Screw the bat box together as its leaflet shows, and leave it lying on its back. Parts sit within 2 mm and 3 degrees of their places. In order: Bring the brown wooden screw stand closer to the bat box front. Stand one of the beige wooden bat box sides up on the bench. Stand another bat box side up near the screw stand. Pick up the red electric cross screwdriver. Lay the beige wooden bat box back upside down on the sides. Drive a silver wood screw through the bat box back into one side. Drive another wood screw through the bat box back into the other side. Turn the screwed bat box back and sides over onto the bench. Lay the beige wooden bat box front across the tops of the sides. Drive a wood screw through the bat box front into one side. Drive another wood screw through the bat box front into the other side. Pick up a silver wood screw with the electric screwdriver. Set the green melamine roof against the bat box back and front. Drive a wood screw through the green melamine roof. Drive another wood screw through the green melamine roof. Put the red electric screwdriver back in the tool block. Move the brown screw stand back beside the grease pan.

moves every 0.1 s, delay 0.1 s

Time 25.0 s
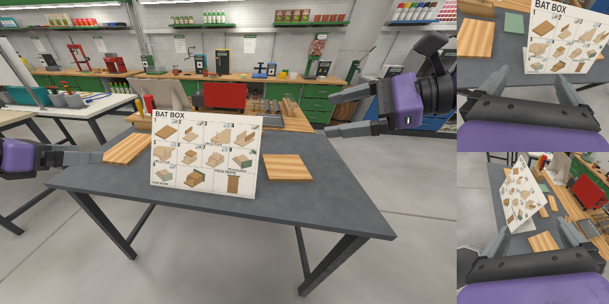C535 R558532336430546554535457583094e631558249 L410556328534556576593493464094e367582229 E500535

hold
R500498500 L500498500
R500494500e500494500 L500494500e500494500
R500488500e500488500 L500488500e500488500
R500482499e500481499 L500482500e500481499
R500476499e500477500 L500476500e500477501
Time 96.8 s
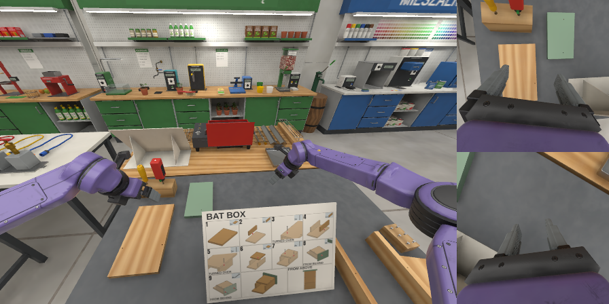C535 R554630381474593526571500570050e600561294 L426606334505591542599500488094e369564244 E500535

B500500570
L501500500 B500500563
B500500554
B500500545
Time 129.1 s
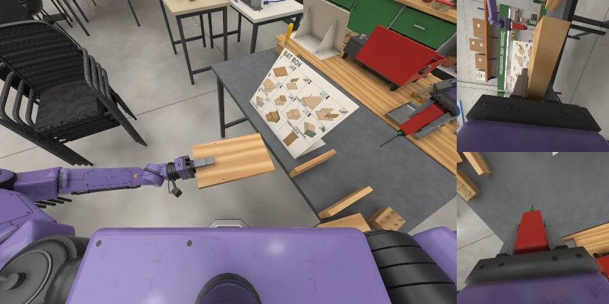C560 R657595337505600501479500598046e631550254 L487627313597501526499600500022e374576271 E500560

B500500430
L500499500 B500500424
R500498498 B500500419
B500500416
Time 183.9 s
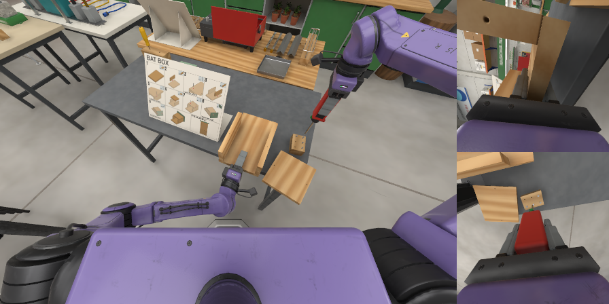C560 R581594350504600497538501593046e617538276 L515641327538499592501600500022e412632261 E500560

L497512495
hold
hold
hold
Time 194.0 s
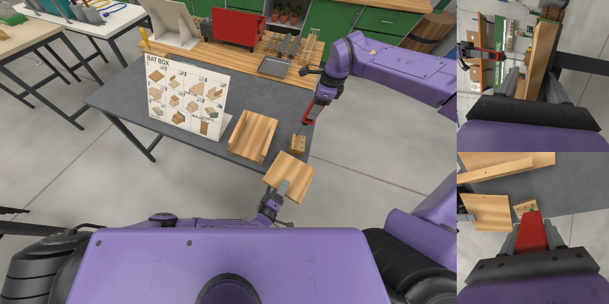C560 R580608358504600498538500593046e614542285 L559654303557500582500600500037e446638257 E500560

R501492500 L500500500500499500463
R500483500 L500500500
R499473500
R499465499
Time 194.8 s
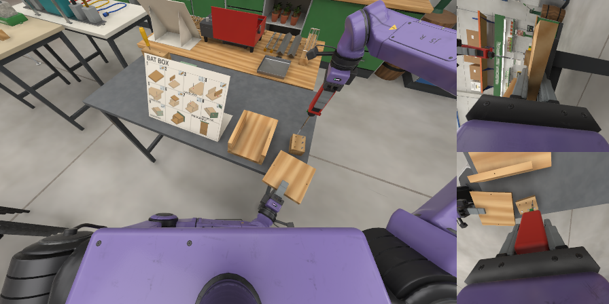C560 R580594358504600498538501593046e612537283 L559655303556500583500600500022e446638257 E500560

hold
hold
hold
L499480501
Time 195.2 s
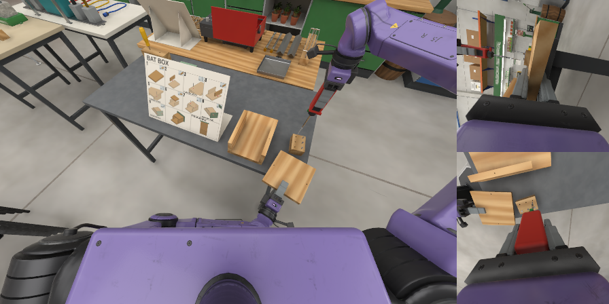C560 R580593358504600498538501593046e612537282 L559655303556500583500600500022e446638256 E500560

L497461502
L495445505e491501500
L492444507501499499500e492501500
L491443508e496501500
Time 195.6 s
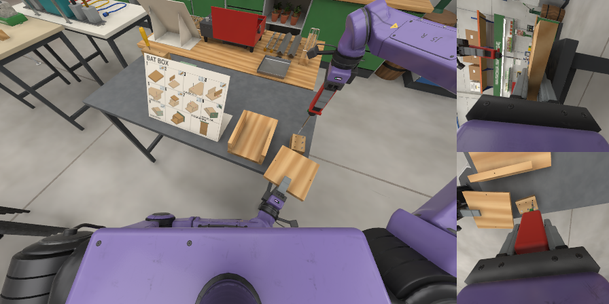C560 R580593358504600498538501593046e612537282 L558639304556501583499600499022e443639256 E500560

L491446508500498497500e498500502
L494463506491499485500
L497481503482499471500
L499495500475500461500e501501494
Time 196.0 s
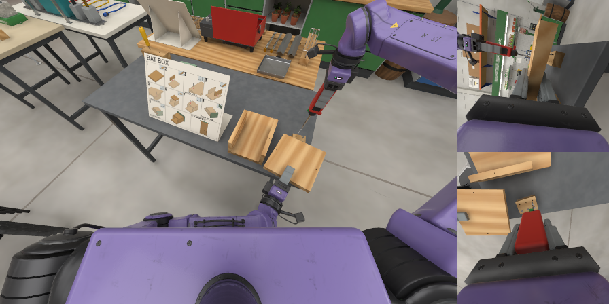C560 R580593358504600498538501593046e612537282 L555625306555501583515598489022e442639257 E500560

L500498500473500458500e501502492
L500500499472500458500
L499499499472500458500
L499499499472500458500e500501494
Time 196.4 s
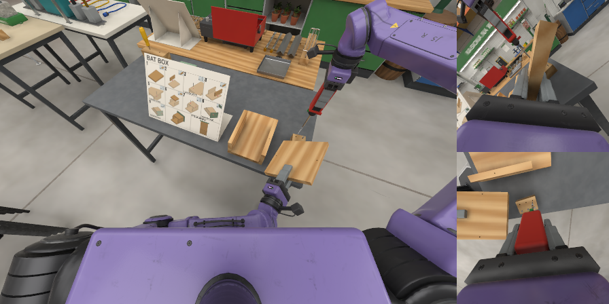C560 R580593358504600498538501593046e612537282 L555625307555501583560569460022e442639255 E500560

L499499500473500458500
L500500500473499458500
L500499500473499458500e501501494
L500499499472500458500
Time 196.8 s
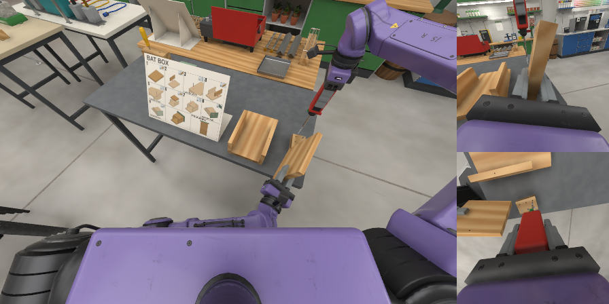C560 R580593358504600498538501593046e612537282 L555625307555500584583513446022e443640253 E500560

L499499499472501458500e500502493
L499499499472500458500
L499499499472500458500
L500498499472500458500e501501495
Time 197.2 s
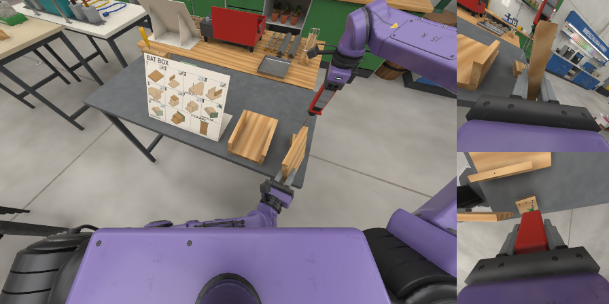C560 R580593358504600498538501593046e612537282 L555625307555500584574452452022e443640251 E500560

L500499499472500458500
L499499500472500458500
L499499500473500458500e501500494
L499499500473500458500
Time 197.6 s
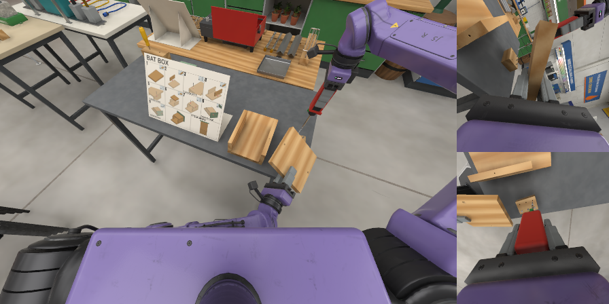C560 R580593358504600498538501593046e612537282 L555625307555500583536410477022e443640249 E500560

L497499502474499461500
L485499515482497473500
L470498532492495486500e482500508
L459499545499494496500e475499512
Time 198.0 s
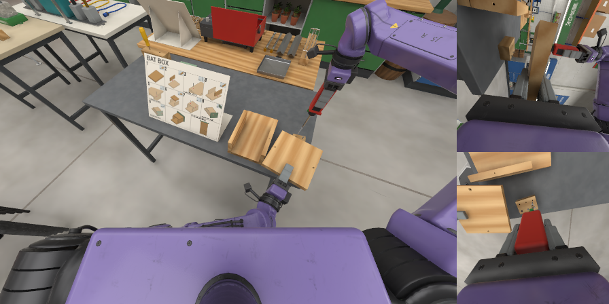C560 R580593358504600498538501593046e611537283 L551625311553501585501400500022e440640249 E500560

L456499548501493499500e474497513
L456498548501493500500e475495515
R497497498 L456498547501492500500e476494515
R484488493500498500500 L457499546501493500500e477494515
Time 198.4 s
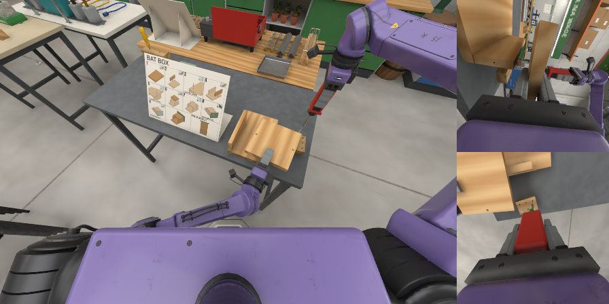C560 R580593358504600498538501593046e612537282 L535625328545500589500400500022e431639254 E500560

R469477488500496499500 L460501543501493500500e479494513
R458467485501495499500 L468507533501495499500
R456464484 L478513521501496499500
R456463484500498500500 L489512510
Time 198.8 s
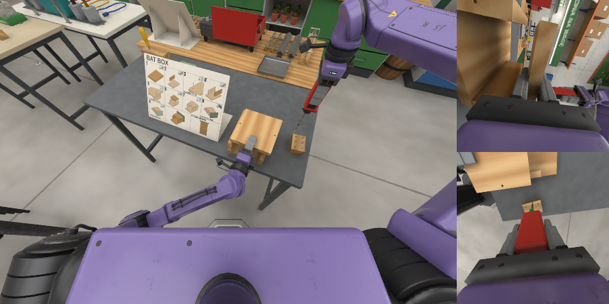C560 R568584354505600499534500594046e609532282 L523627341539500592500400500022e425637257 E500560

R457465484 L495508505
R456470485500502501500
R454477487500504501500
R461491489
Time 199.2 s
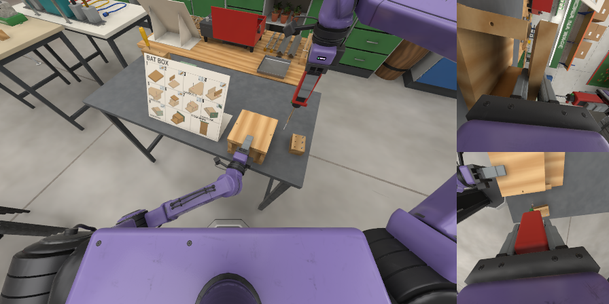C560 R552573348504600498535500594046e601526283 L522630343539500592500400500022e424637258 E500560

R473504492500503500500
R486510495
R495508498
hold
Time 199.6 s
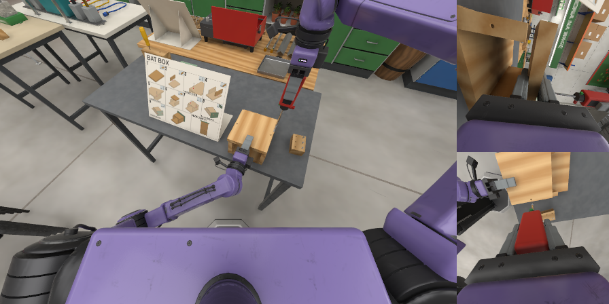C560 R545575346504600498538500593046e599526285 L522630343539500592500400500022e424637258 E500560

R499500499
L499499499
hold
hold
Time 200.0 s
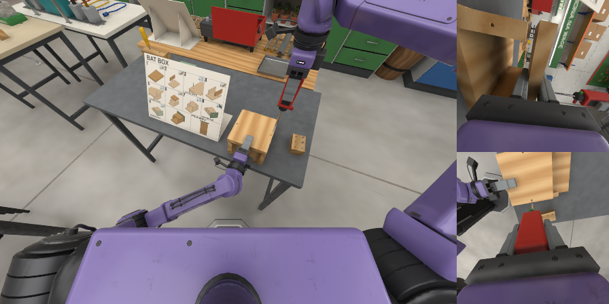C560 R545576346504600498538500593046e599526285 L522630343539500592500400500022e424637258 E500560

hold
hold
R499500499 L501501499500500500500
R499502499 L502503499
R499503499 L502504499500500501500
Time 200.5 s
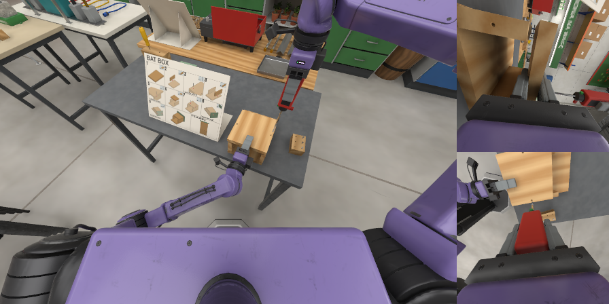C560 R545576346504600498538500593046e599526285 L522631342539500592500400501022e424637258 E500560

R500503499 L501503499
R500503499 L500502499
R500503499 L500502499
L500502499
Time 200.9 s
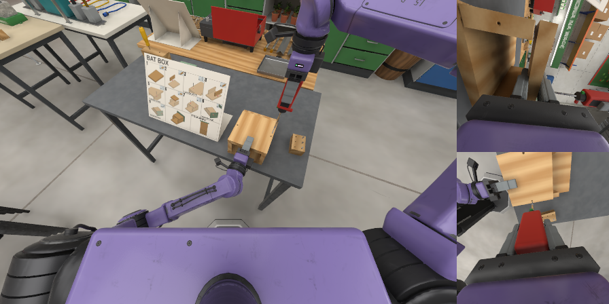C560 R545578346504600498538500593046e600527286 L522632342539501592501400501022e424637258 E500560

L500502499
L500502499
L500501499500500500500
hold
hold
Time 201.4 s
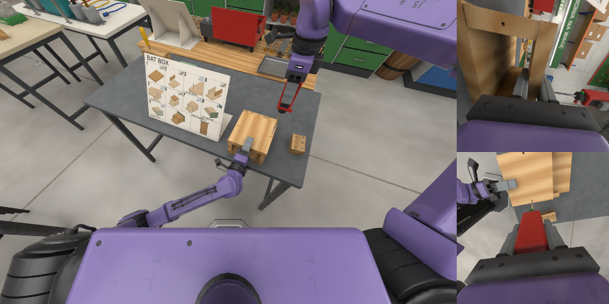C560 R545578346504600498538500593046e600527286 L522633342538500592500400500022e425637258 E500560

hold
hold
R500499500
R500499501
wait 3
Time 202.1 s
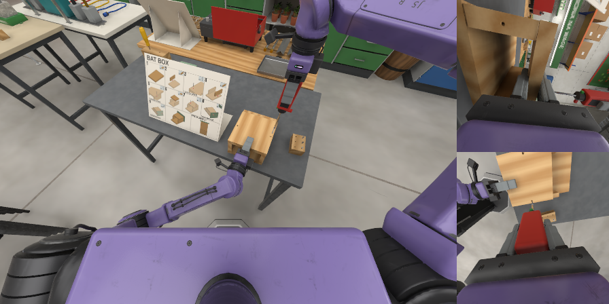C560 R545578346504600498538500593046e600527286 L522633342538500592500400500022e425637258 E500560

R499503499
R499507498499500500500
R499510499
R499508499
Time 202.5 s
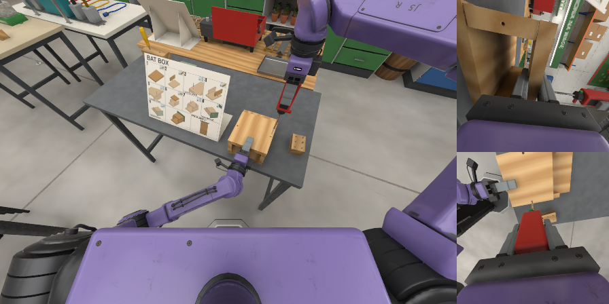C560 R544580346504600498538501593046e600528287 L522633342538500592500400500022e425637258 E500560

R499507500
R500505499
R500506499
R500506500
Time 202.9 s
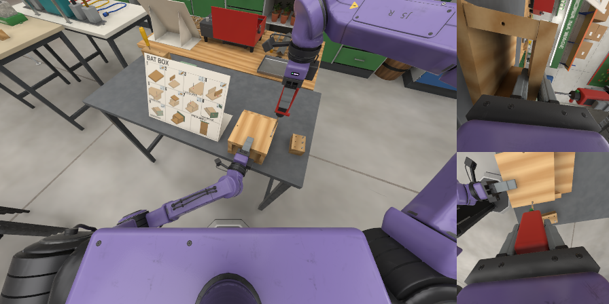C560 R544583346504600497538501593046e601529287 L522633342538500592500400500022e425637258 E500560

R500507500
R500506500
R500504499
hold
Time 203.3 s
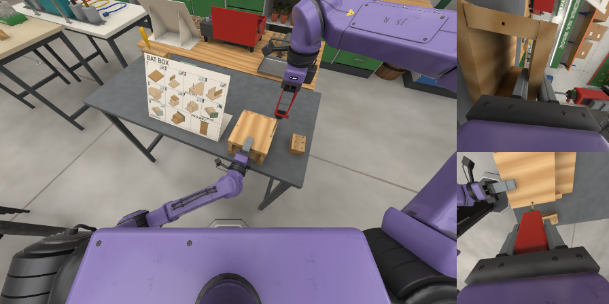C560 R544586346504600497538501593046e601530288 L522633342538500592500400500022e425637258 E500560

hold
hold
R499495500 L500497500
R499492500 L500495500
L499494500
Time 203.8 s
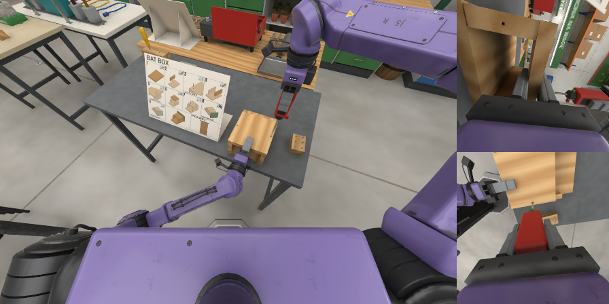C560 R544585346504600497538501593046e601529287 L522632342538501592501400501022e425637258 E500560

R499496500 L499495501
R499499500 L499498501
R500501500
R500502500 L500501500
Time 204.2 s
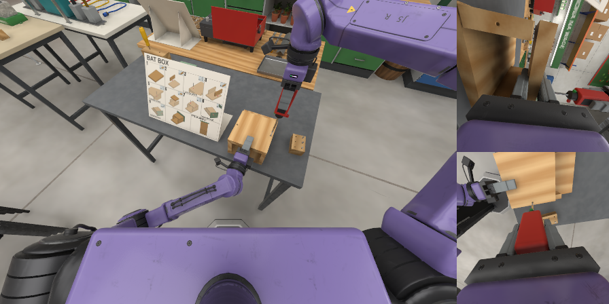C560 R544584346504600497538501593046e600529287 L522632343538501592501400501022e424637258 E500560

R500502499 L500502499
R500502499 L500502499
L500502499
R499501499
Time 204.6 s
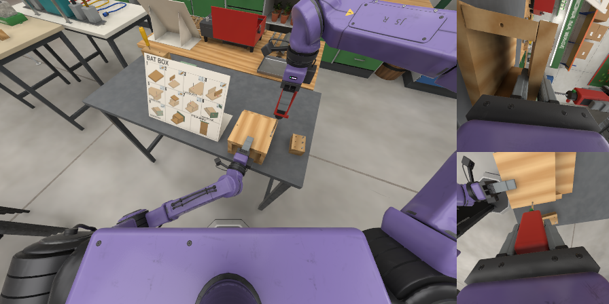C560 R544586346504600497538501593046e601530288 L522632343538501592500400500022e424637258 E500560

hold
hold
hold
R501501500
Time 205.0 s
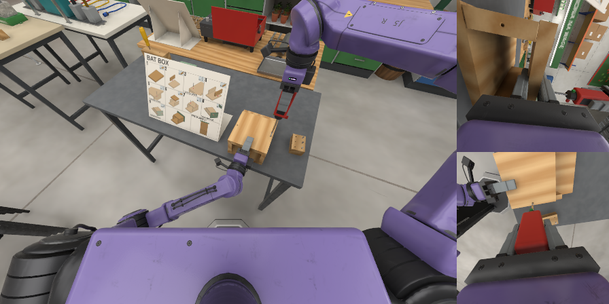C560 R544586346504600497538501593046e601530288 L522633343538500592500400500022e424637258 E500560

R501503500501500500500 L500501499500501500500
R501505500
R500504500
R500505501 L500501500
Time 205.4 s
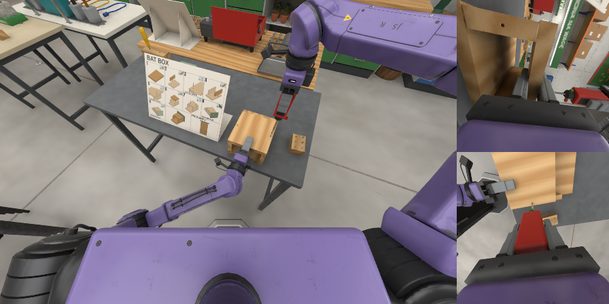C560 R544587346504600498538500593046e601530288 L522633343539500592500400500022e424637258 E500560

R500506501
R500507501
hold
R501508501
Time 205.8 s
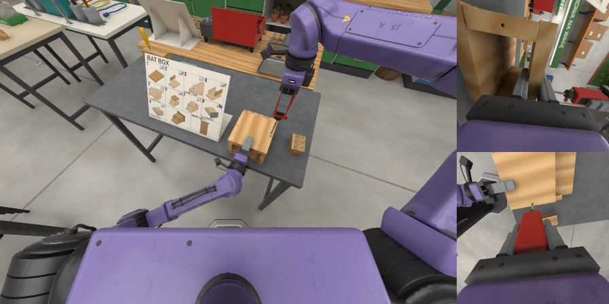C560 R544588347504600499537500593046e601530289 L522633343539500592500400500022e424637259 E500560

L500501501
R501508502
R501508502
hold
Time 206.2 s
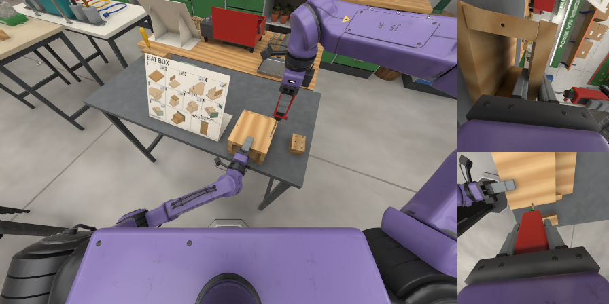C560 R544588347504600498537500593046e601531289 L522633343539500592500400500022e424637259 E500560

hold
hold
hold
hold
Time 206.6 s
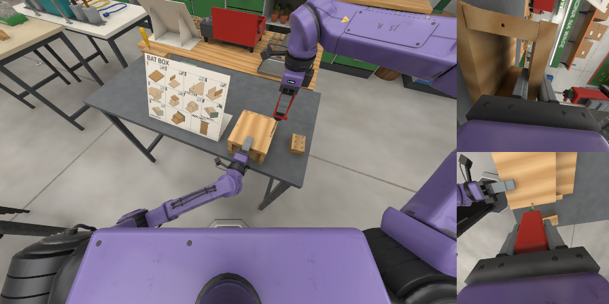C560 R544588347504600498537500593046e601531289 L522633343539500592500400500022e424637259 E500560

hold
hold
R500507502
R500510503 L500501502
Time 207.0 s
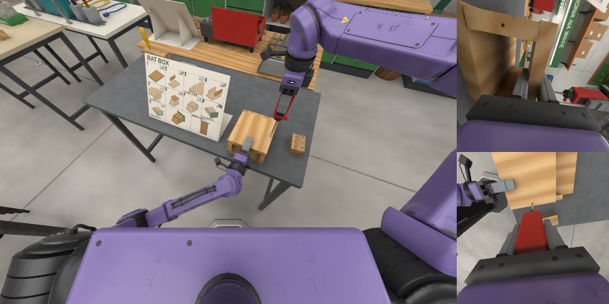C560 R544588347504600498537500593046e601531289 L522633343539500592500400500022e424637259 E500560

R500513503
R501514503
R501514503
hold
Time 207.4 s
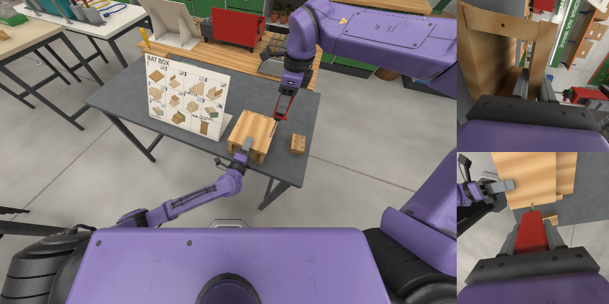C560 R544589347505600498537500593046e601531290 L522633344539500592500400500022e424637260 E500560

R501514504
hold
R501514503
R501514503
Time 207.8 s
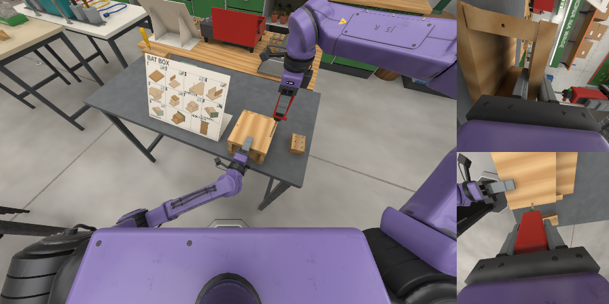C560 R544589347505600498537500593046e601531290 L522633344539500592500400500022e424637260 E500560

R501514503
hold
R501514503
R501514503
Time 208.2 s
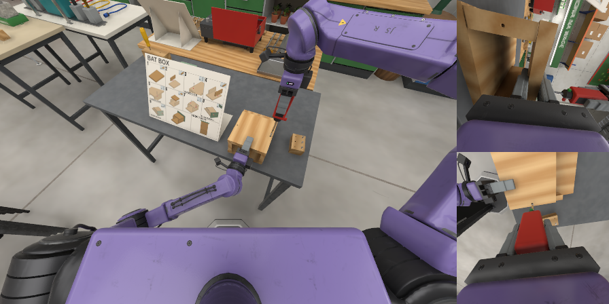C560 R544589347505600498537500593046e601531290 L522633344539500592500400500022e424637260 E500560

hold
R501514503
hold
R501514503
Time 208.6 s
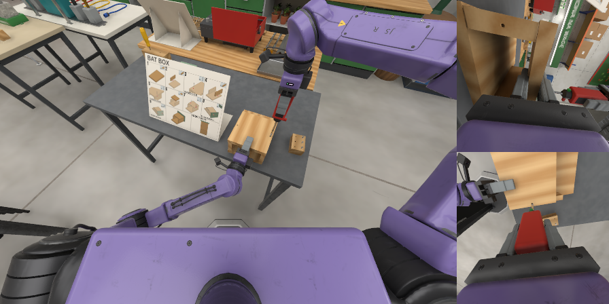C560 R544590347505600498537500593046e601531290 L522633344539500592500400500022e424637260 E500560

hold
R501514503
hold
R502514504
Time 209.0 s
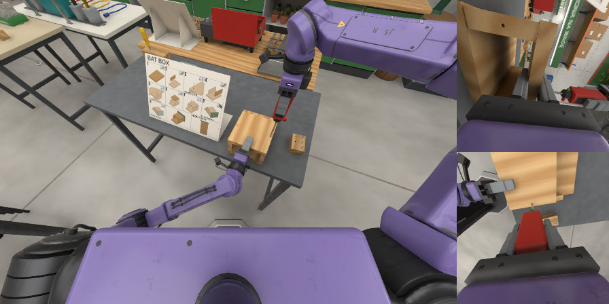C560 R544590347505600498537500593046e601531290 L522633344539500592500400500022e424637260 E500560

hold
R502514503
R501514503
R501514503
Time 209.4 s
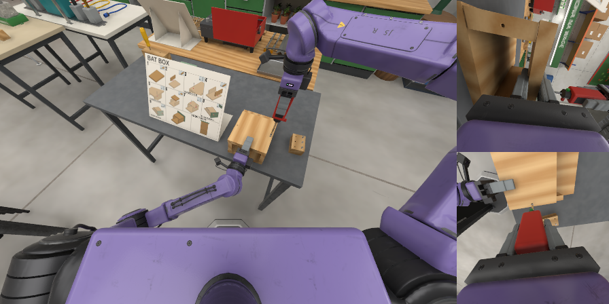C560 R544590347505600498536500593046e601532290 L522633344539500592500400500022e424637260 E500560

hold
hold
R501514503
hold
